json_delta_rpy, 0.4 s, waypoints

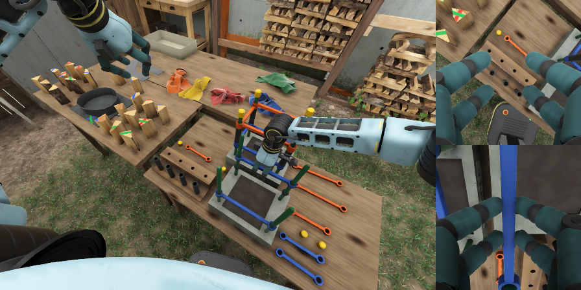R 472 -86 236, 0 0 -100, -94 35 0, 7, tips 19 -11 130, 19 12 130, -19 12 130, -19 -11 130. L 479 298 590, 49 7 -87, 29 -95 8, 30, tips 18 23 131, 19 -23 131, -19 -23 131, -19 23 131. Base. Camera 127 16 799, 59 12 -80, 20 -98 0

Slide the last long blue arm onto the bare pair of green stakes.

{"right": {"position": {"x": 0.8, "y": -0.3, "z": -63.8}, "rotation": {"roll": 0.5, "pitch": -0.4, "yaw": -0.5}, "grip": 0.00, "thumb": {"thumb_x": 0.0, "thumb_y": 6.0, "thumb_z": -2.0}, "index": {"index_x": 0.0, "index_y": -12.8, "index_z": -5.4}, "middle": {"middle_x": 0.0, "middle_y": -12.8, "middle_z": -5.5}, "ring": {"ring_x": 0.0, "ring_y": 11.9, "ring_z": -5.3}}, "left": {"position": {"x": -0.2, "y": 0.3, "z": -0.3}, "index": {"index_x": 0.0, "index_y": 0.0, "index_z": -0.1}, "middle": {"middle_x": 0.0, "middle_y": 0.0, "middle_z": -0.1}, "ring": {"ring_x": 0.0, "ring_y": 0.1, "ring_z": 0.0}}, "base": {"forward": -0.1, "left": 0.0, "turn_left": 0.0}}
